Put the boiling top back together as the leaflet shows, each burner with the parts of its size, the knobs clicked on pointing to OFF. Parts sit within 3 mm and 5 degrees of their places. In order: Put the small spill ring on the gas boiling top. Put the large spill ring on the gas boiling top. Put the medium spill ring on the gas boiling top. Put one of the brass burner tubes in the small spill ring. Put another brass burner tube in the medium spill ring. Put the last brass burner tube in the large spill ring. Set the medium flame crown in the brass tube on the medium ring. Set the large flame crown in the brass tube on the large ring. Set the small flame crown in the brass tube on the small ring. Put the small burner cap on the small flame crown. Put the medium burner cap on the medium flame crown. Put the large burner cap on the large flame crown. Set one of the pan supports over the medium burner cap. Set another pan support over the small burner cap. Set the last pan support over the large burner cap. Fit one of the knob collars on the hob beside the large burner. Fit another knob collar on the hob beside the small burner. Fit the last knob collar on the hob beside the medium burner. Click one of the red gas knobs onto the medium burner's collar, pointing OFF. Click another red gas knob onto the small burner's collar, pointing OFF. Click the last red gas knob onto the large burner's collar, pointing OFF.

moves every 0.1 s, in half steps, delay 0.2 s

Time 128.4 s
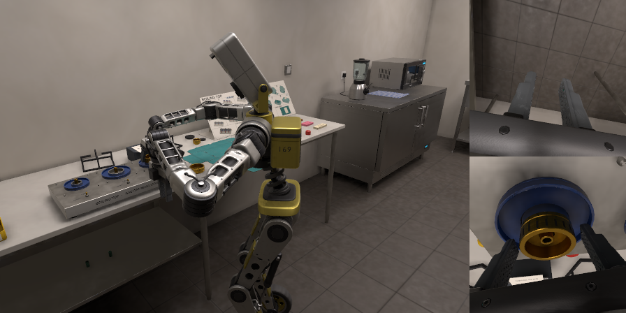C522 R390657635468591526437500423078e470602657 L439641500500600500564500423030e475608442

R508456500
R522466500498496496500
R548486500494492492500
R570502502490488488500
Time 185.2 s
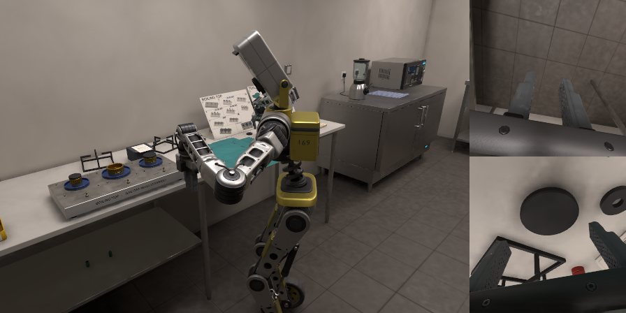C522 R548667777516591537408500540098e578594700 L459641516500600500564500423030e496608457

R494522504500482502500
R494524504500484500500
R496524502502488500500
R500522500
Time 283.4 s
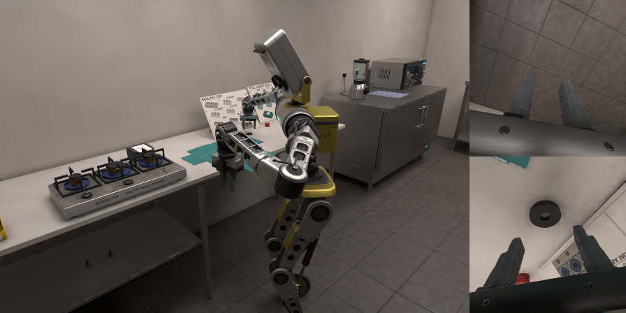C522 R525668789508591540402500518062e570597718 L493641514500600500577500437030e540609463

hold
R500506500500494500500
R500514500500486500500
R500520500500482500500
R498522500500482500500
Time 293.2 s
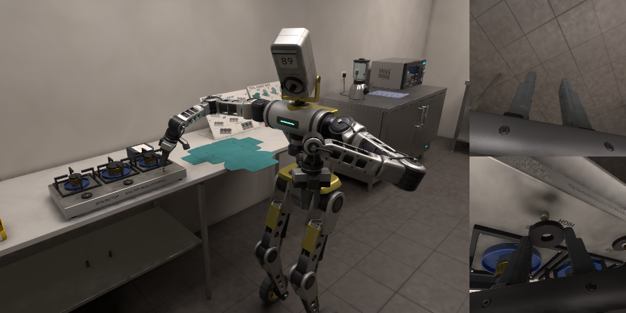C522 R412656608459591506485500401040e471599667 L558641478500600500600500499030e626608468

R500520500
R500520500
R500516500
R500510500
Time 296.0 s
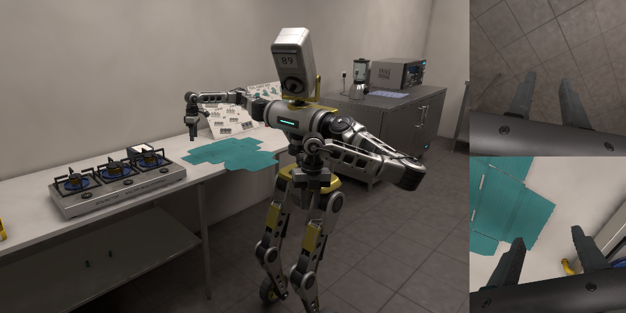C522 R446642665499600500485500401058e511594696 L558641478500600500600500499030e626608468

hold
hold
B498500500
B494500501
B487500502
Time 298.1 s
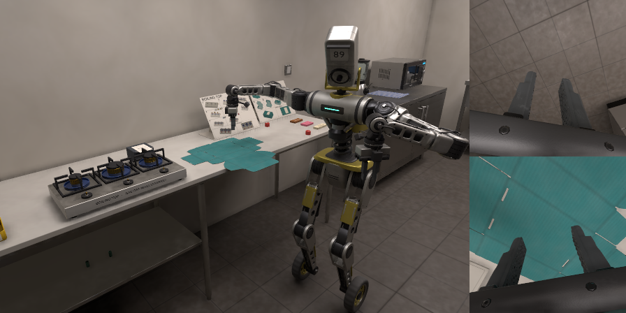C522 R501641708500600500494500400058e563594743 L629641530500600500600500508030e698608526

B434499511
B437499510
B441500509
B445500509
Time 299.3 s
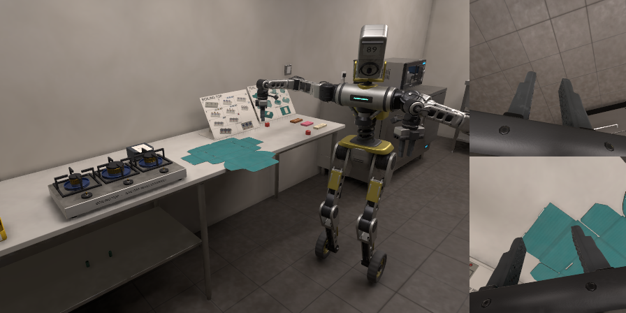C522 R546641749500600500502500400058e605594789 L687641582500600500599500516030e757608584

B499500495
B500500482
B500500467
R502500504 B500500453
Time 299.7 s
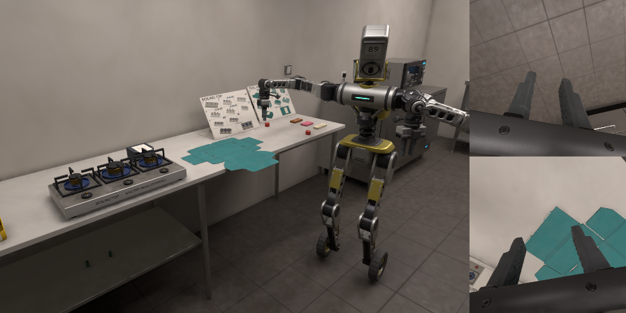C522 R547641751500600500501500400058e608594792 L688641583500600500599500515030e755608584

L498500500 B500500442
R500500502 B500500435
B499500431
R502500502 B499500430
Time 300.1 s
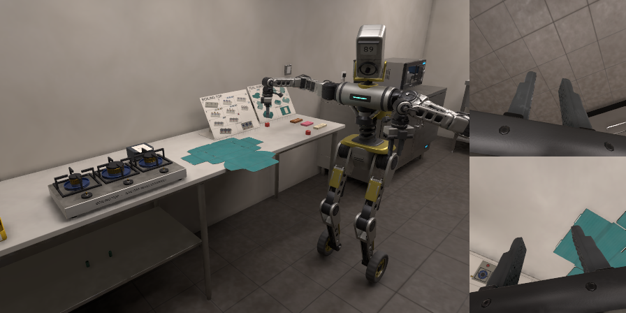C522 R558641773500600500485500401058e626594804 L670641585500600500600500499030e735608574

B500500432
B500500439
R498500498 B500500448
B500500459
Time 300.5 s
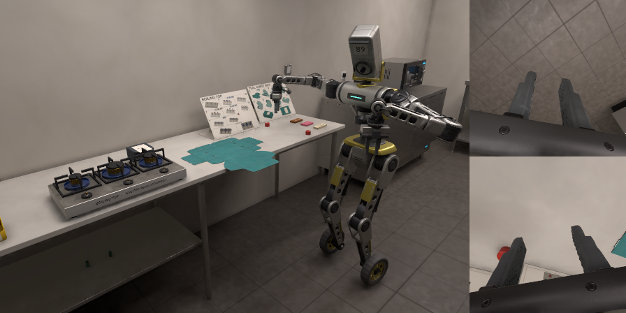C522 R578641799500600500464500407058e650594814 L647641591500600500598500478030e709608567

B500500473
R498500498 B500500488
R498500498 L502500500
hold
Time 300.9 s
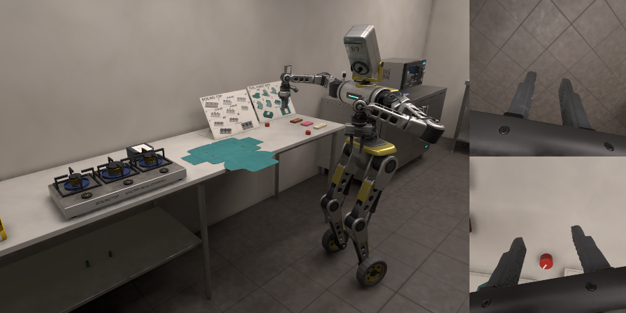C522 R590641810500600500454500411058e661594817 L636641596500600500595500468030e697608565

hold
L500500500
hold
hold
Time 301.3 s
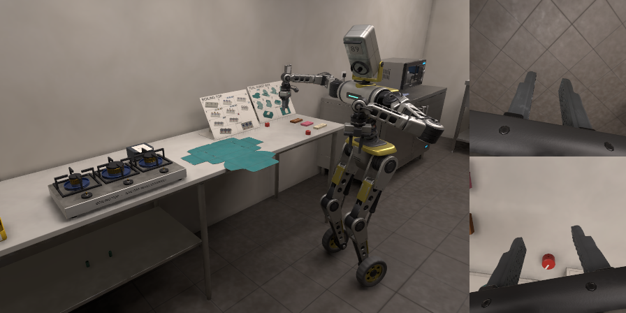C522 R589641810500600500454500411058e661594817 L636641596500600500595500468030e698608565

R486508512502504502496e490512500 Le496514500
R468520526504508506500e482516502
R452530538504512508500
R442536550506514510500
R436540554508516512500
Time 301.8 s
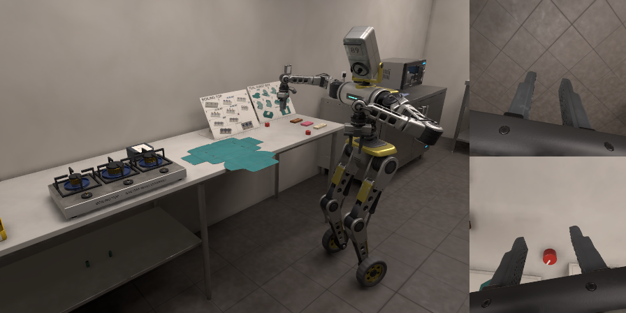C522 R583645815497600502449500414054e657596817 L636641596500600500595500468030e697610565

R434540554508518512500
R436542554508516512500
R440544550508514510500
R452542542508512508500
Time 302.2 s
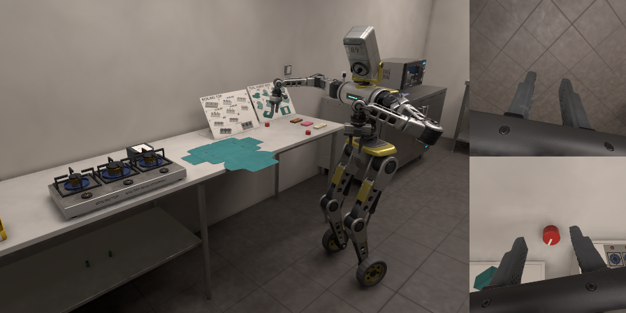C522 R569654827489599508439500421054e647596817 L636641596500600500595500468030e697610565

R464538532506510508500
R478532520504506506500
R490524508
R496512502
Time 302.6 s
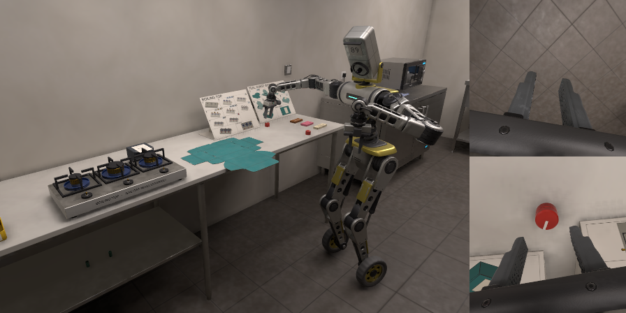C522 R560663834485598513433500426054e639596815 L636641596500600500595500468030e697610565

hold
hold
R502500500
hold
R500504500498504496500
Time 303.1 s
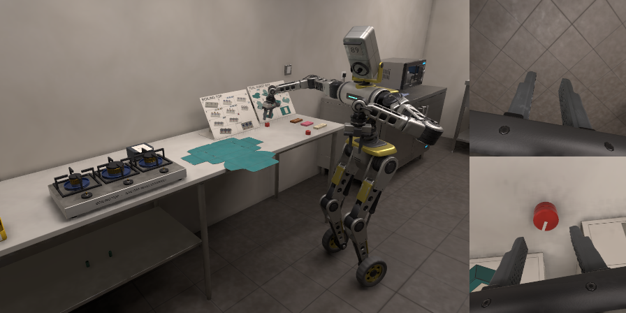C522 R560664834485598514433500425054e638596815 L636641596500600500595500468030e697610565

R500512498492506492500
R502522496486508486500
R504526496484510482500
R504528496486508484500
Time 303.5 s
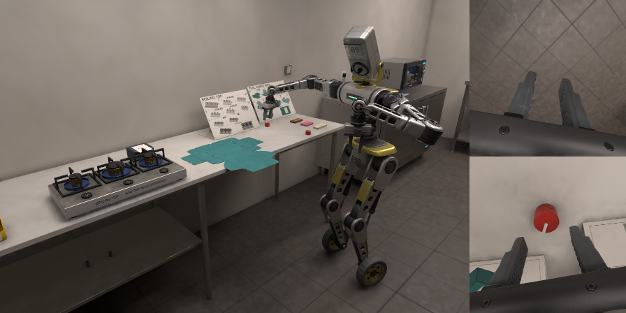C522 R560666834488599511431500427054e636597814 L636641596500600500595500468030e697610565

R502532498490506490500
R500532500494504496500
R500528500
R500518500500500500500
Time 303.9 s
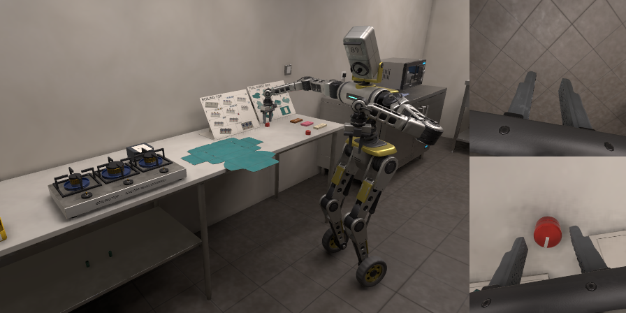C522 R561672833499600501427500432054e627598811 L636641596500600500595500468030e697610565

R502508500
R500502500
hold
R500500500500500500460
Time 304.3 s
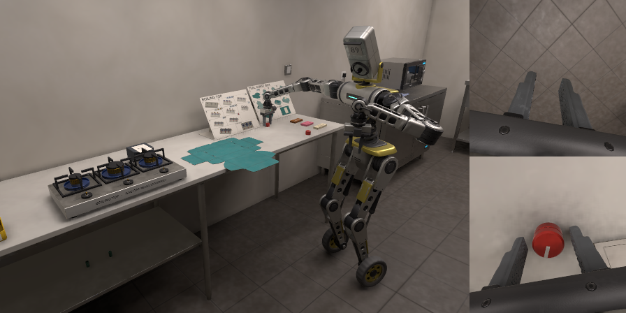C522 R561676833500600500427500432054e626599811 L636641596500600500595500468030e697610565

R500500500500500500460
R500500500500500500460
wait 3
R500500500500500500465
hold
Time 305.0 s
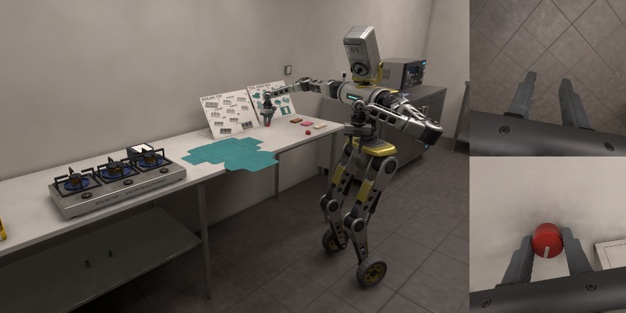C522 R561676833500600500427500432035e626599811 L636641596500600500595500468030e697610565

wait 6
R498500498
hold
R500500498
hold
hold
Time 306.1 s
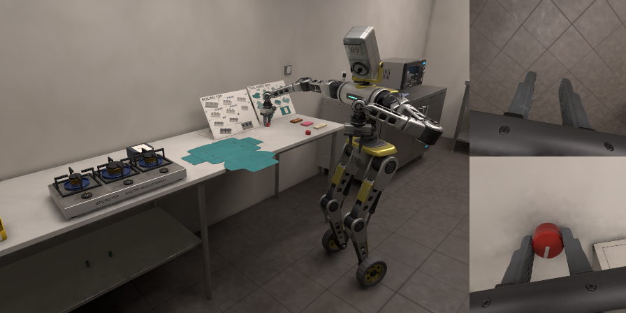C522 R561676833500600500427500432035e625599810 L636641596500600500595500468030e697610565

R502480496
R504460484
R510454456500496500500
R518456428500494498500
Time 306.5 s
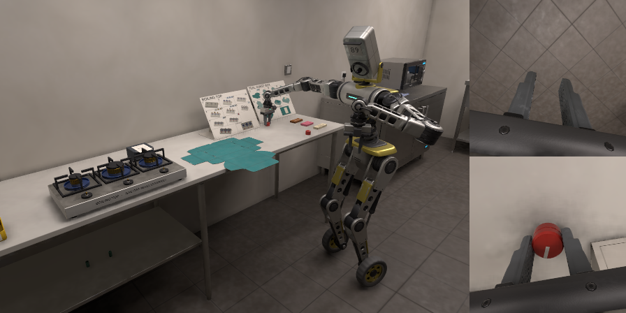C522 R561672831500600500427500432035e628598812 L636641596500600500595500468030e697610565

R523460412500494498500e540498514
R523466406498494500500e534502512
R523470404498494500500e524500508
R523470402e514498506
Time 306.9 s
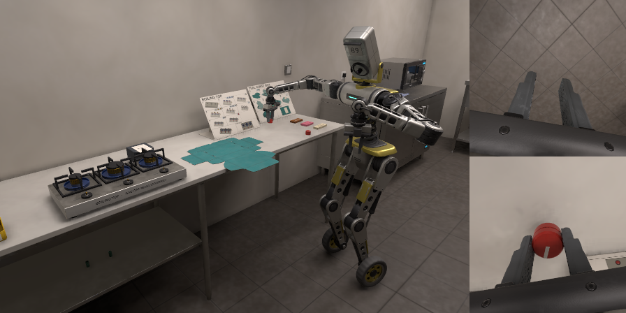C522 R565663813500600501430500429035e637597815 L636641596500600500595500468030e697610565

R523470402498496498500e506500502
R523470402498494498500e498502500
R525472402498492500500
R525470402500494500500
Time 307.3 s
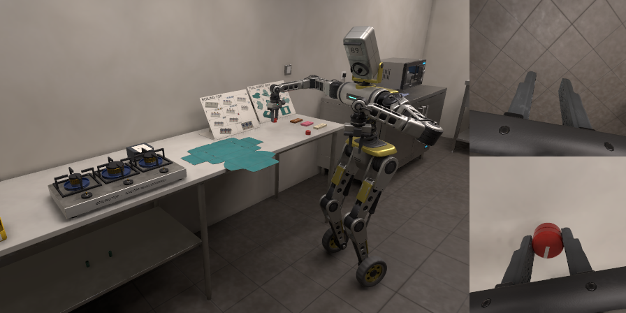C522 R571656792500600500433500426035e639597815 L636641596500600500595500468030e697610565

R523470402500494498500
R523472402498494498500
R523472402498494498500
R523470404498494500500
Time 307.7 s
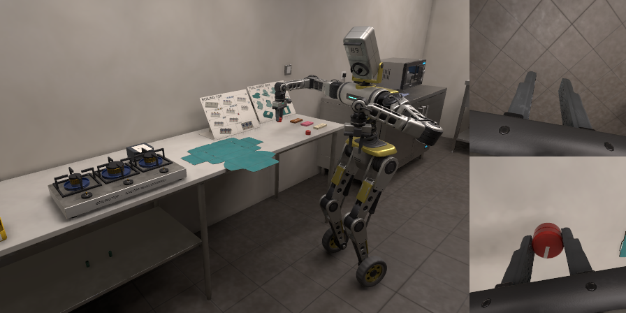C522 R576650770500600500436500423035e633597814 L636641596500600500595500468030e697610565

R523470404498494500500
R523470406500494500500
R521474416500494500500
R516478430e450490468
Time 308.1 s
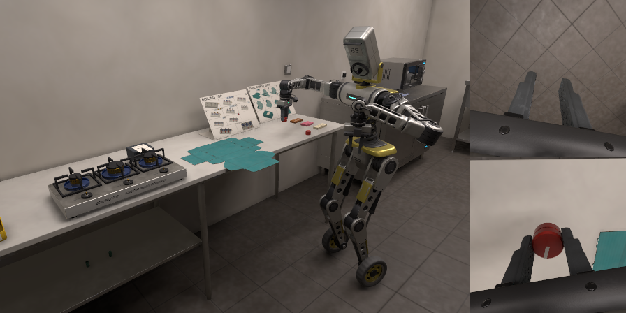C522 R581643749500600501440500420035e621597808 L636641596500600500595500468030e697610565

R512484450498498498500e464488474
R508490466
R504496484500498500500
R502500496500498500500
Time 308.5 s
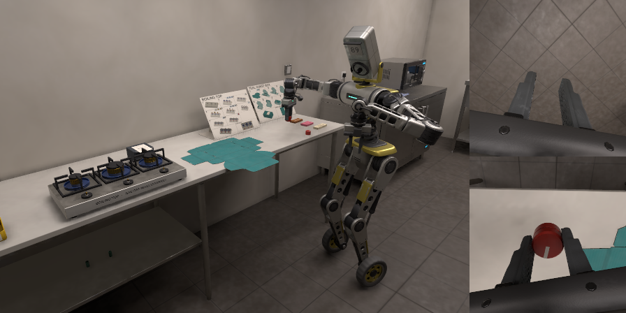C522 R584640738500600500442500419035e613595804 L636641596500600500595500468030e697609565

R500500500
hold
hold
B499500494
B498500484
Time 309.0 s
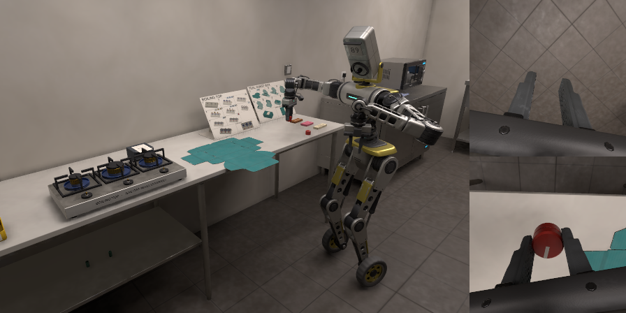C522 R584639737500600500442500418035e612595802 L636641596500600500595500468030e697610565

B497500472
B497500462
R500500502 L498500502 B496500452
B494500443
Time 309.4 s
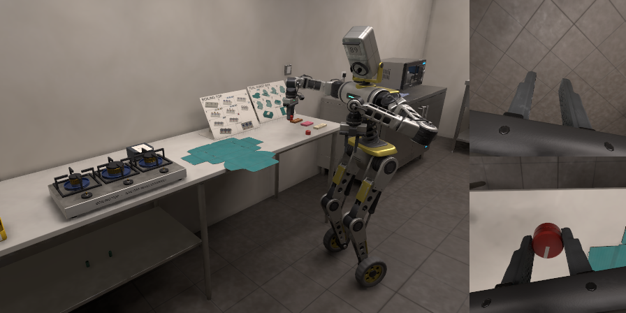C522 R589639745500600500436500423035e622595808 L630641601500600500592500460030e688610565

R502500502 B493501436
B493501431
B493500427
B493500424
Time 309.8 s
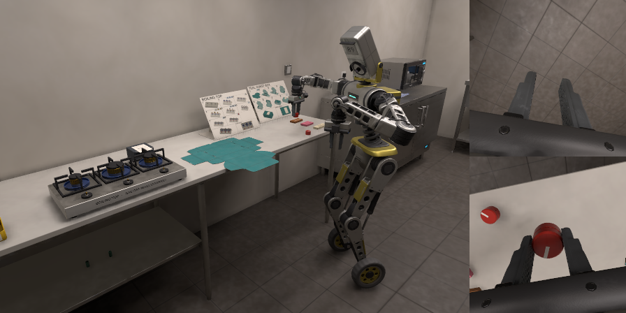C522 R603639764500600500422500437035e648595820 L615641615500600500582500443030e665610568

B492501424
L500500500 B492501426
B493500429
B494500433
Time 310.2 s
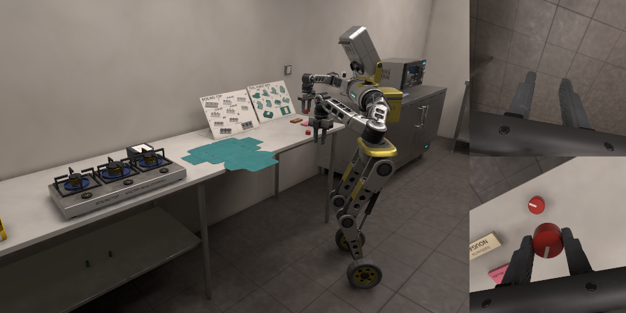C522 R625639783500600500410500457035e681595826 L602641634500600500567500426030e640610578

B494500440
B495501448
B496501458
L500500498 B497500468
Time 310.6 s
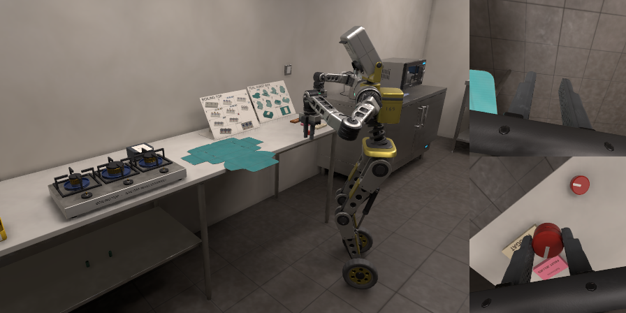C522 R643639793500600500404500473035e703595827 L595641651500600500553500415030e624610587

R498500500 B498500478
B499500489
R498500498 L500500498 B499500491
B500500480
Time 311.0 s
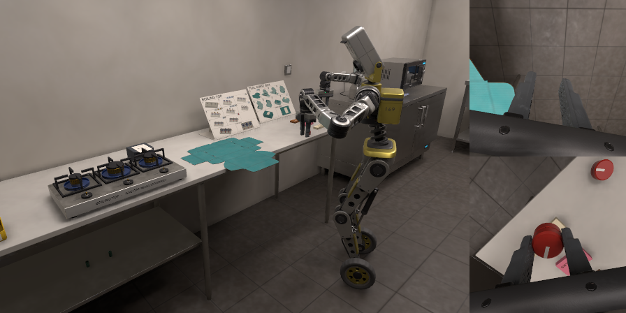C522 R653639797500600500402500482035e719595824 L593641660500600500545500411030e614610595

B500500462
L500500502 B500500448
R502500502 L500500502 B500500441
B500500442
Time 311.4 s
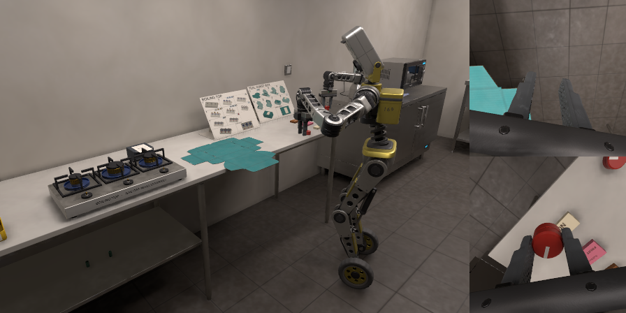C522 R664639801500600500400500492035e732595822 L589641671500600500536500407030e605610604

B500500449
B500500463
B500500481
R498500498
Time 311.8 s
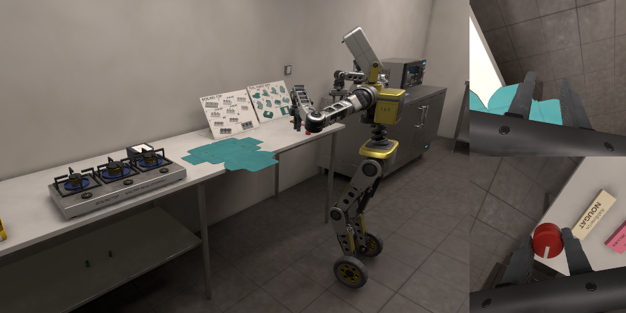C522 R680639805500600500400500506035e749595816 L587641687500600500522500402030e594610617

L500500498
R498500500 L500500498
hold
hold
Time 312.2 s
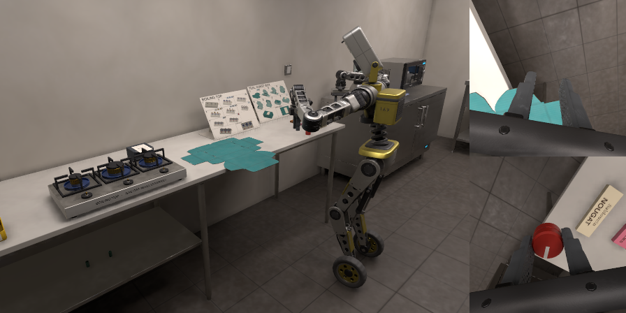C522 R682639805500600500400500508035e752595815 L587641689500600500520500402030e591610620

L502500504500502500524
L510506524500508500500e488504522
L520510548500514500500e476504544
L530516572500520500500e466500568
L535520588500526500500e463498588
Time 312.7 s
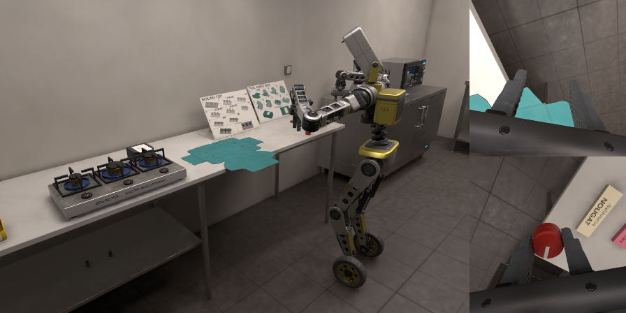C522 R682639805500600500400500508035e752595815 L588641691500600500517500402054e590610623

L539520596500530500500e465492594
L539520598500530500500e471482596
L539520596502530500500e481486598
L539520596502530500500e491500602
